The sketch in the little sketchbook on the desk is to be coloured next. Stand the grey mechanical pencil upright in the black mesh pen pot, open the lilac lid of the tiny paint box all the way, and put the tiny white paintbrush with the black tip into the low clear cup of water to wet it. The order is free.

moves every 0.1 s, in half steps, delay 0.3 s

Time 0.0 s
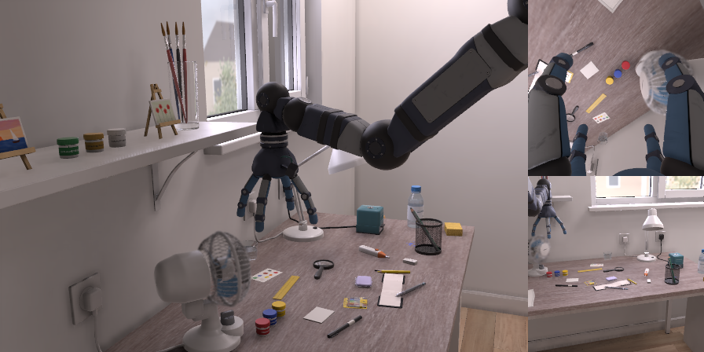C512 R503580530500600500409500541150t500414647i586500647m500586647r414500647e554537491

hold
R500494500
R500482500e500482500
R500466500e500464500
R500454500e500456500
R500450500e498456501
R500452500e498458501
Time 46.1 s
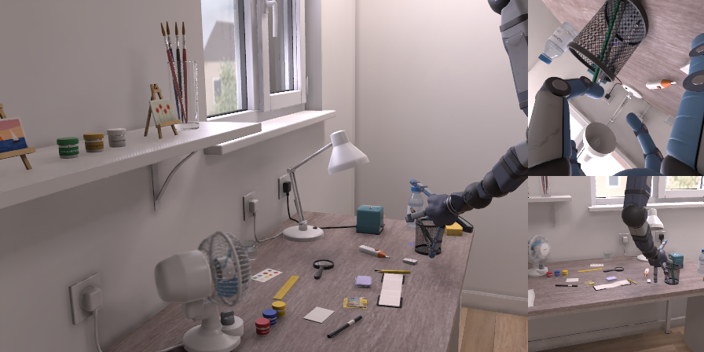C512 R612619640461550578409491460054t500465637i614500629m500535637r386500629e658542547

R438510464451500513500t500500499
R443512461452502507500
R446516461453504505500
R453518461455504501500
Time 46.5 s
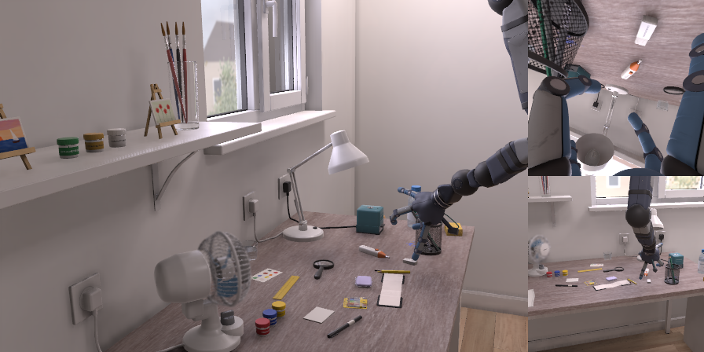C512 R599621633452566558412465467062t500461641i614500629m500539641r385500629e660543550

R458520465456506495500
R466522467460508490500
R472520473463508488500
R481520474470506487500
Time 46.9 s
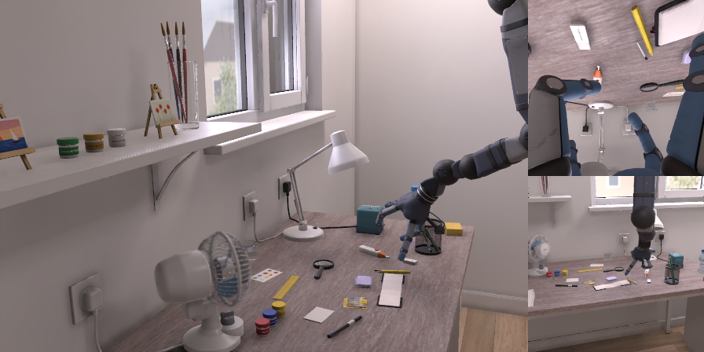C512 R588624624451580534413453485062t500461640i614500629m500539641r385500629e658545558

R484518479474506486500
R490516485480506487500
R493510493485506488500
R497506495490504492500
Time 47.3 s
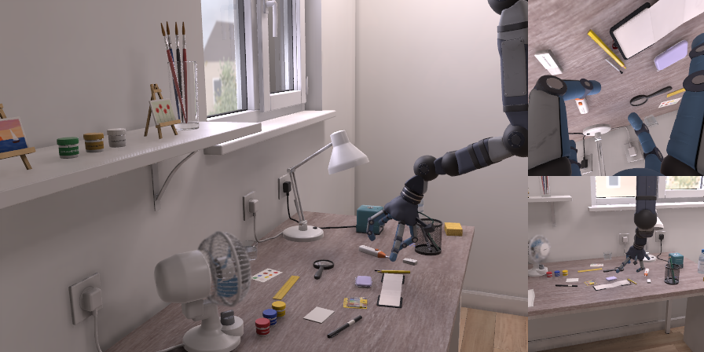C512 R582629617460591514409459502062t500461640i614500629m500539641r385500629e652547567

R498502497495502496500
hold
hold
hold
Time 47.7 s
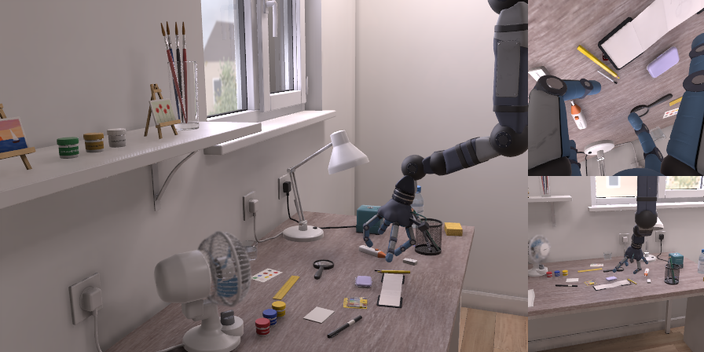C512 R580632614468595504406468511062t500461640i614500629m500539641r385500629e648548573

R504520502500498500500
R507540503
R506538501502498499500
R504530499502498499500
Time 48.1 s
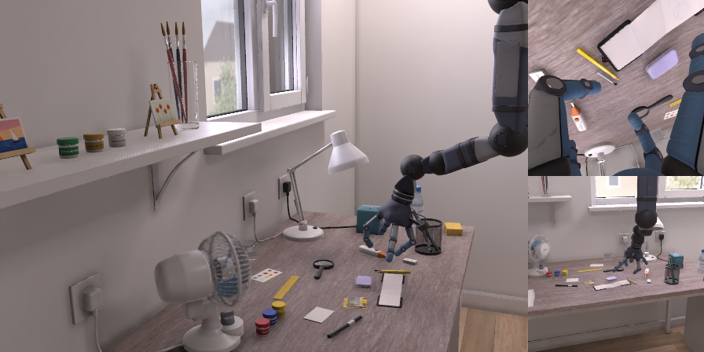C512 R580633614469595504406469511062t500461640i614500629m500539641r385500629e647548573

R502526499
R498522501
R496516501
R493512500
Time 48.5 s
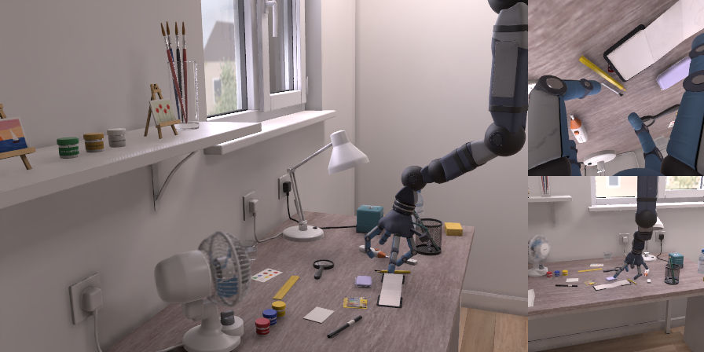C512 R582641614469595503405469509062t500461640i614500629m500539641r385500629e645548575

hold
hold
hold
hold
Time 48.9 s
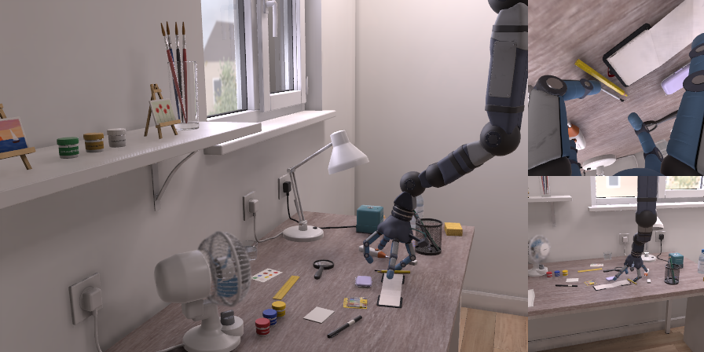C512 R581644614469595503405469509061t500461640i614500629m500539641r385500629e643548577

R489500502
R478500503
R473500503
R477500501
R475500502
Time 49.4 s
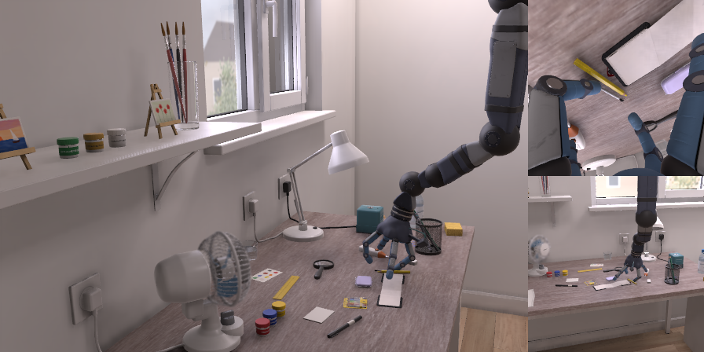C512 R580644614470595503405469509061t500461640i614500629m500539641r385500629e643548577

R476500504
R476500504498502501500
R479500502
R487500502
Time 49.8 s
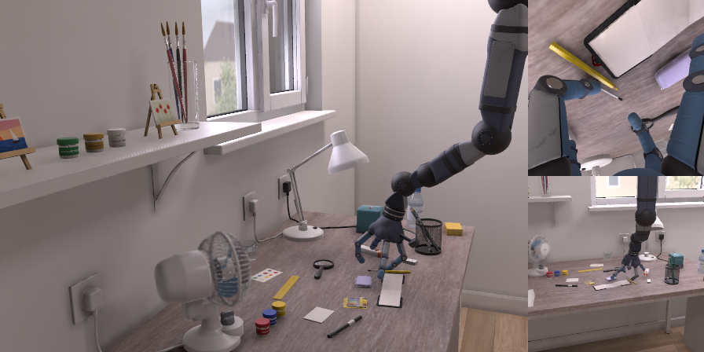C512 R574644615469595504405469509061t500461640i614500629m500539641r385500629e639548580

hold
hold
R503482501499512498500t500502498m500499498
R504468499495528496500t500506494m500495494
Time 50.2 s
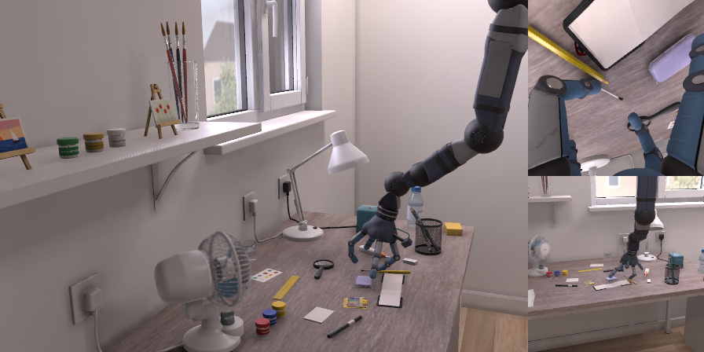C512 R570644615469595503406469510062t500461640i614500629m500539641r385500629e635547583

R507476496491550494500t500509493m500492493
R504488499489572491500t500510495m500490495
R506494498485582488500m500490497
R504494499485582488500t500504499m500491498
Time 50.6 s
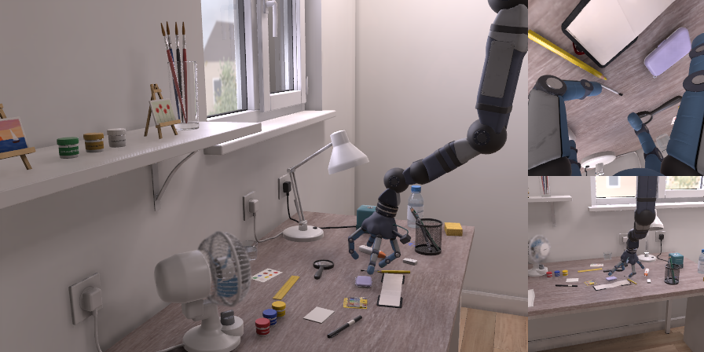C512 R570640615471596505407471521057t500464638i614500629m500536638r385500629e637548581

R504498499485582488500t500503500m500490499
R503498501485582488500t500503500m500495500
R504498499485582488500t500504500m500495500
R504500499485578488500t500506500m500496500
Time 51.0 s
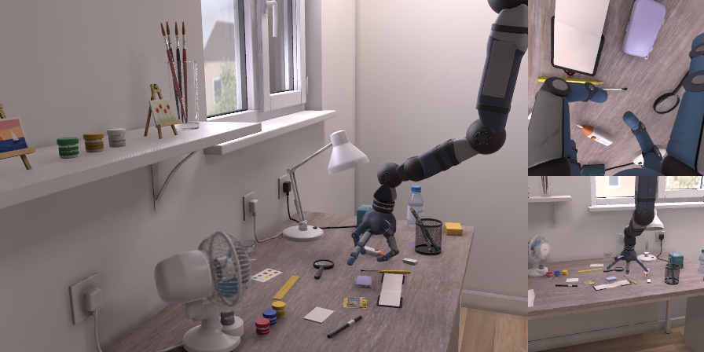C512 R572639615483598508432482572035t500474633i614500629m500525633r385500629e635547581

R504500499489566491500
R503500501493550493500t500504500
R503500501495528496500t500501499m500497499
Rt500506495i497500503m500489493r503500503
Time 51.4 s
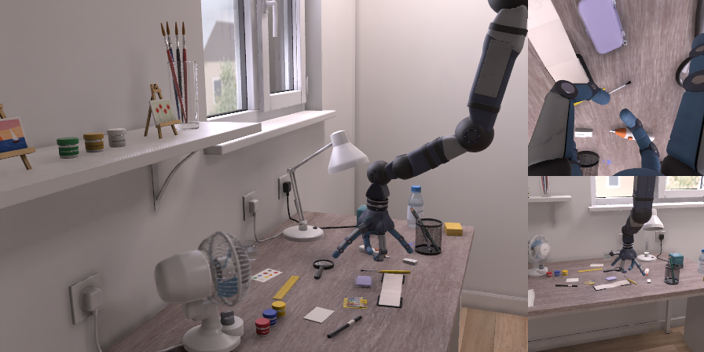C512 R573638615496600504486496599024t500479633i614500629m500518633r385500629e629546584

R500500500t500502500i501500500m499500500r500501500
Rt500503499i498500502m500496498r502500502
R500502500t500499502i501500499m500505503r499500499
R499518498499496498500
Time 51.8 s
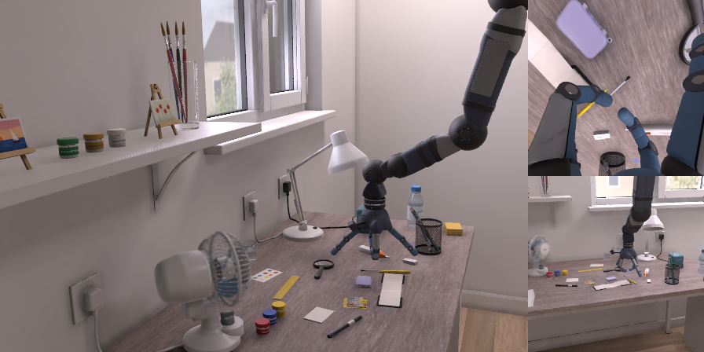C512 R574638615500600501510499599014t500483631i614500630m500513631r386500629e627546585

R497532499499494498500i504500497
R497530499
R499524498500498500500t500500501i502500498m500501501
R499518498
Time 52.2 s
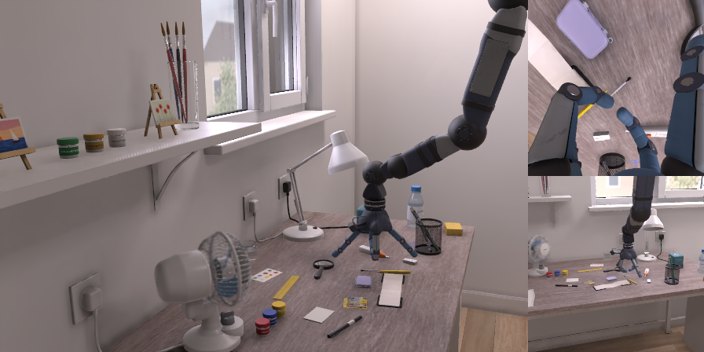C512 R574640615500600500509500600013t500485632i612500632m500514631r386500630e625545586

R498514501498498501500
R503516501
R501514502
R499508498
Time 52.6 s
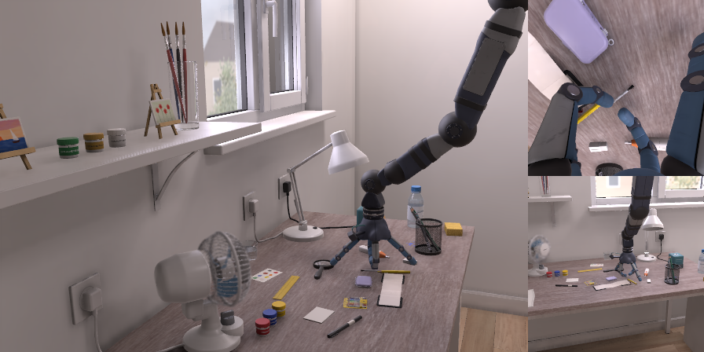C512 R573646614501600500507500600015t500484633i615500629m500516632r386500629e621544589

hold
R500500500
hold
hold
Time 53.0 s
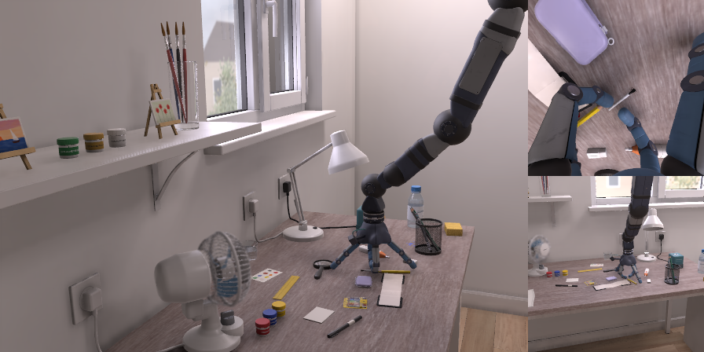C512 R574649614500600499506501600015t500484633i615500629m500516633r386500629e618542590

R500502500
R500506500
R498508501
R500506500
R502500499
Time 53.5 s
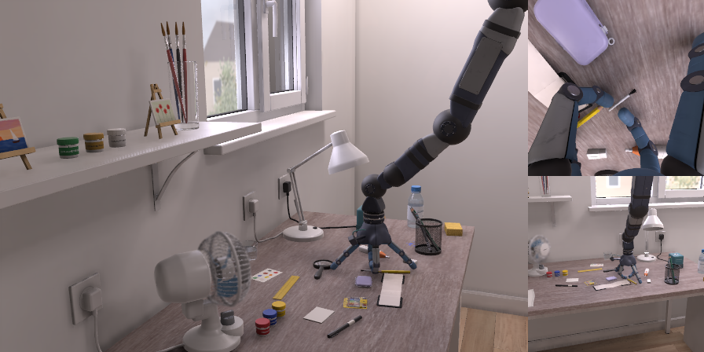C512 R574649614500600499506501600015t500484633i615500629m500516633r386500629e618542590

R502498499t500499501m501501501
Rm501501501
hold
Rm500501500
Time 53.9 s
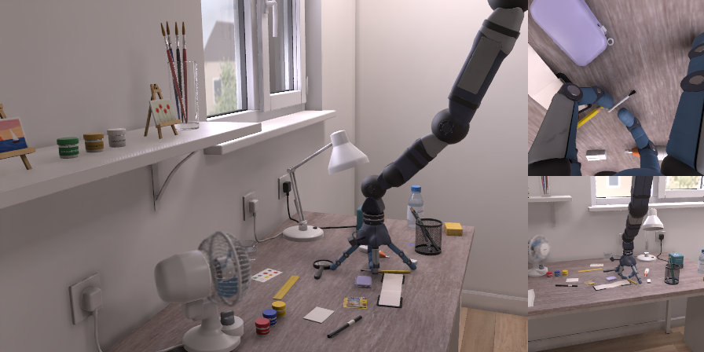C512 R574649614500600499506501600015t500485632i615500629m500515632r386500629e617542591

hold
Rt500503500m500497500
R500502500t500505500m500495500
Rt500505500
R500504500t500505500m500495500
Rt500505500m500495500
R502502499t500504501
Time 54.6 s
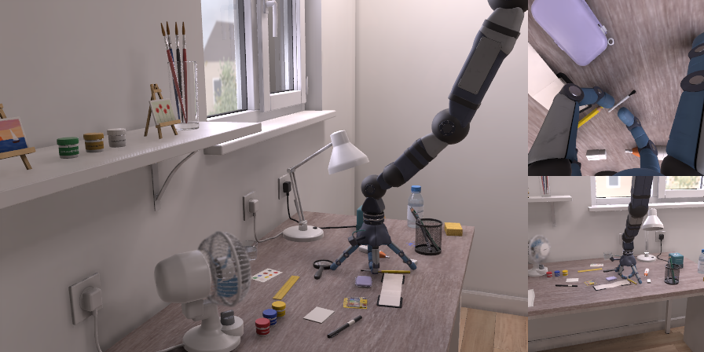C512 R573649614500600499506501600011t500487633i615500629m500514632r386500629e617542591

Rt500504501m500496501
Rt500500499m500499500
Rt500501498i496500503m500496497r503500503
Rt500502497i494500505m500495496r506500505
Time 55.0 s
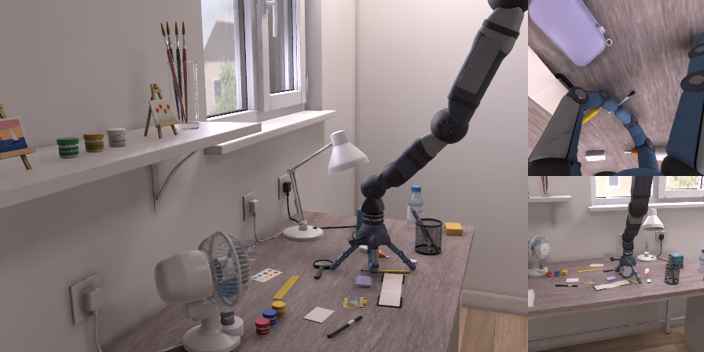C512 R573649615500600499506501600000t500493632i615500629m500508632r386500629e617542591

Rt500503498i494500505r506500505
R502500499i494500505r506500505
Ri494500505r506500505
Ri494500505r506500505
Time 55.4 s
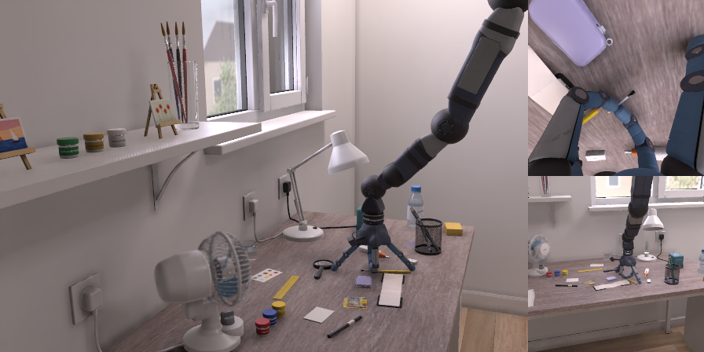C512 R573649615500600499506501600000t500493632i611500632m500507632r389500632e617542591

hold
R500498500
R502492499
R503488498502500499500
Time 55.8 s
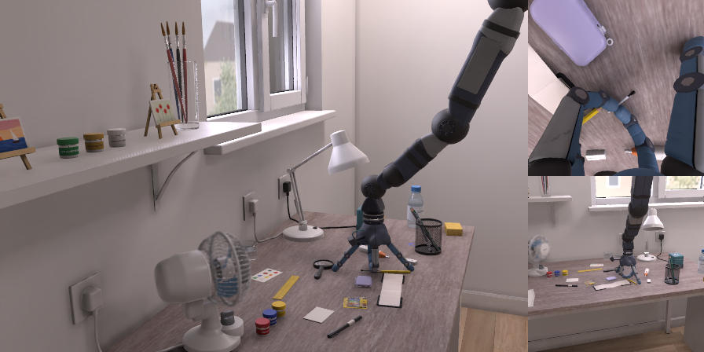C512 R573649615500600499506501600000t500493632i609500634m500507632r392500635e617542591

R502486499
R498482501
R500482500
R500476500501500502500
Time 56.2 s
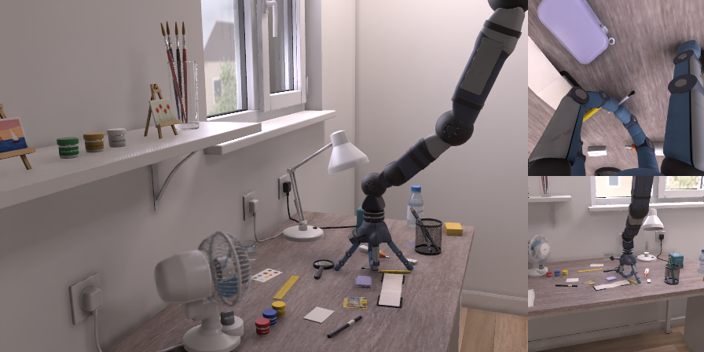C512 R574647614500600500506500600000t500493632i605500638m500507632r396500638e619543589

R502458499
R502444499
R502444499
R500456500
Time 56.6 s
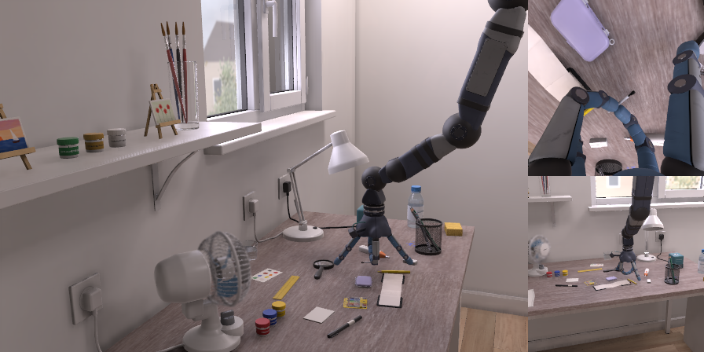C512 R573642614500600501506500600000t500493632i604500638m500507632r396500638e623544587

R500478500
hold
hold
hold
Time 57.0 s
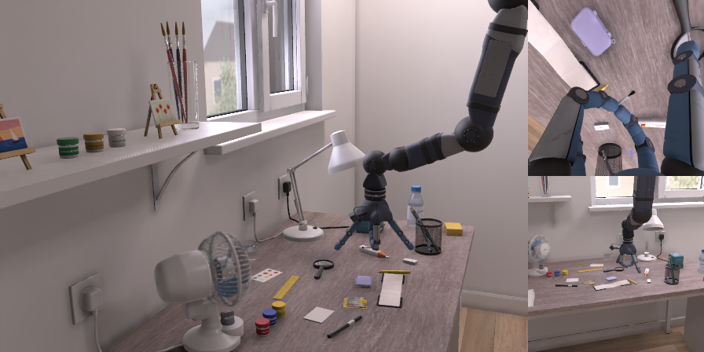C512 R574631614499600501506499600000t500493632i604500638m500507632r396500638e630546584

B501504500
B503513500
B506525500
B509536500
B512544500
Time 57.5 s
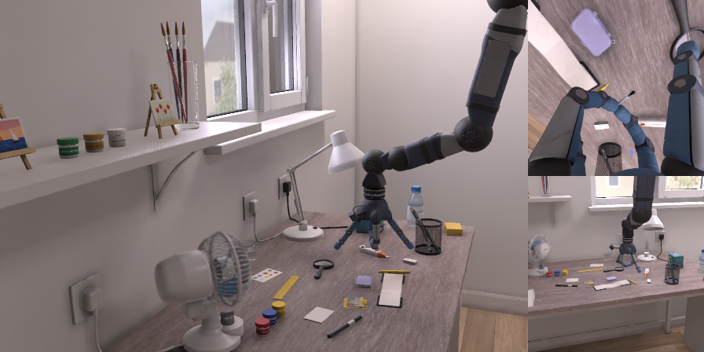C512 R573631614500600500506500600000t500493632i604500638m500507632r396500638e629546584

B514551499
B515557499
B515561500
B516563500
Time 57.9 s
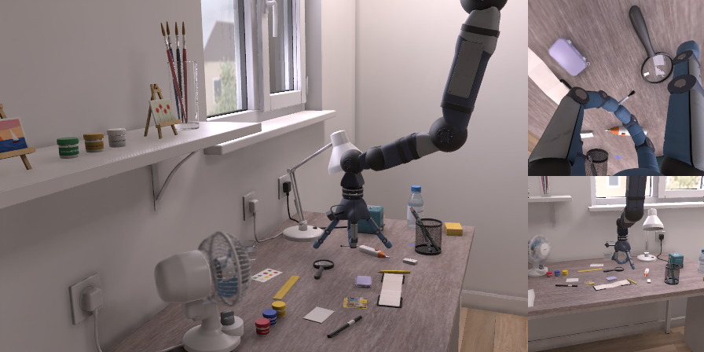C512 R556631618500600501506499600000t500493632i604500638m500507632r396500638e614546587

B516562500
B515560499
B514555499
B513549500
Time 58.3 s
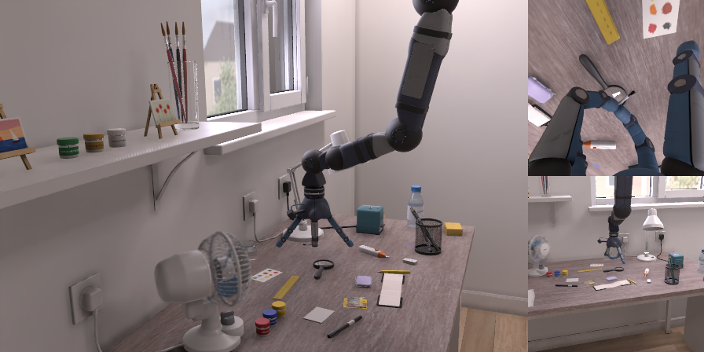C512 R528631623500600501506499600000t500493632i604500638m500507632r396500638e588546592

B511540500
B508531500
B505521500
B502510500
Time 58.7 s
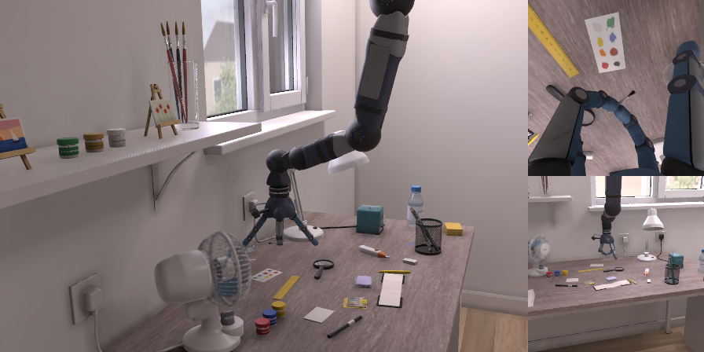C512 R504631628500600501506500600000t500493632i604500638m500507632r396500638e562546597

hold
hold
hold
hold
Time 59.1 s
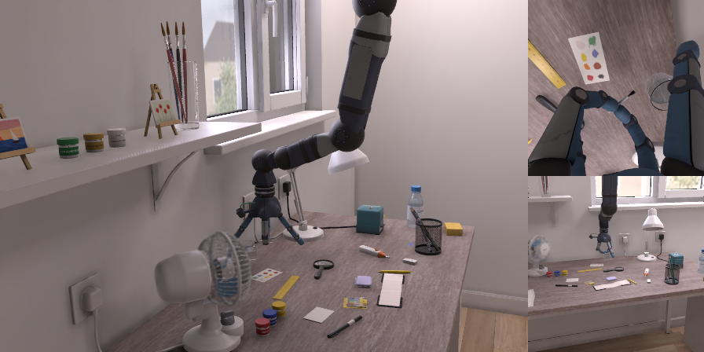C512 R497631629500600500506500600000t500493632i604500638m500507632r396500638e552546599

R494500506505486497500
R490498514508472495500
R485496517510466493500
R488498518512464492500
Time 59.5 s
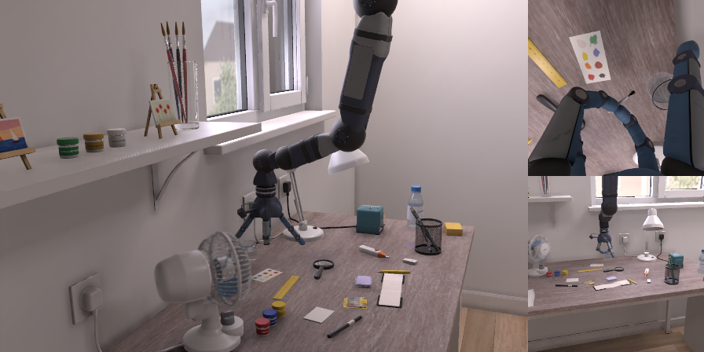C512 R497631630500600501505499600000t500493632i604500638m500507632r396500638e553546599

R488498518513464491500
R488500518513464491500
R486498519513462494500
R486498519513462494500
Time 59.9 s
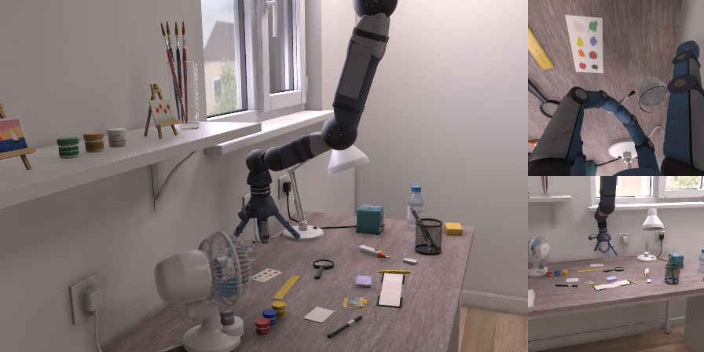C512 R494630634504599509479492597000t500493632i604500638m500507632r396500638e547545599

R486500519513462491500
R486500519513462491500
R486500519513462491500
R488500518513462491500
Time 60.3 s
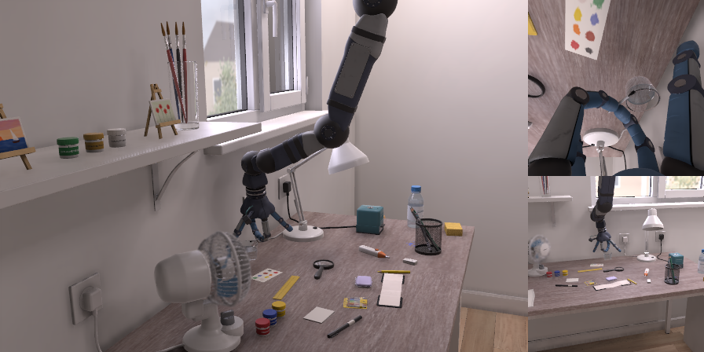C512 R491630638504598520452484586000t500493632i604500638m500507632r396500638e542544598

R483500518512464492500
R484502520512464492500
R484502520513464494500
R486502519513464494500
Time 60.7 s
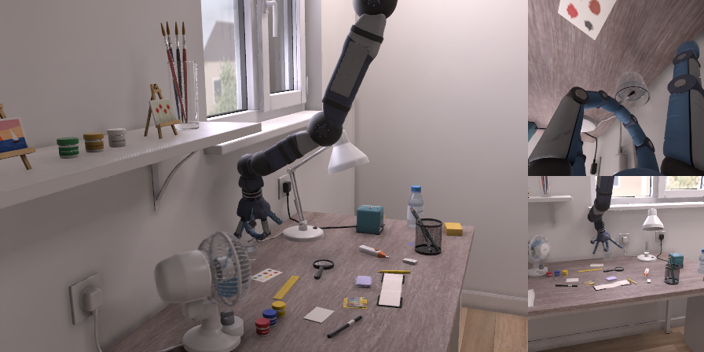C512 R488630642503595531428481567000t500493632i604500638m500507632r396500638e537542598

R483504518512464492500
R484506515510468493500
R491512511505480497500
R499520506502492499500
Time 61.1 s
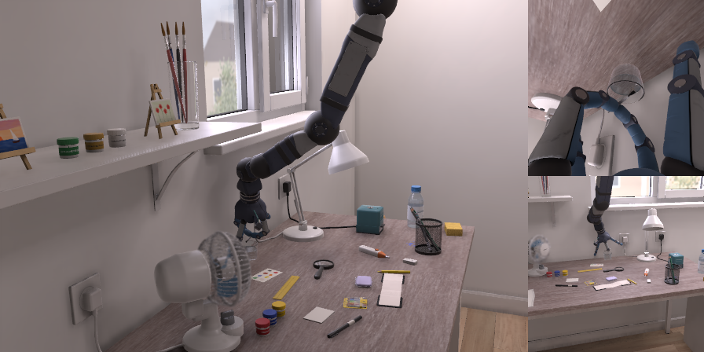C512 R485631647499592540412480542000t500493632i604500638m500507632r396500638e535541598

R498522501
R499520498
hold
R502504499
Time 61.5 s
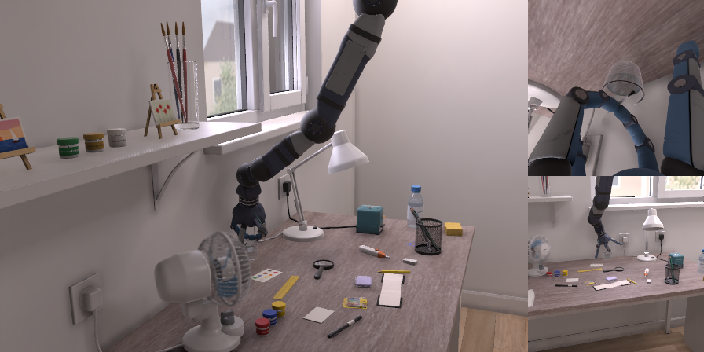C512 R483634649496590543406481530000t500493632i604500638m500507632r396500638e533540599

hold
R501500502
Rt500502499m499497498
Rt500501499m500499499
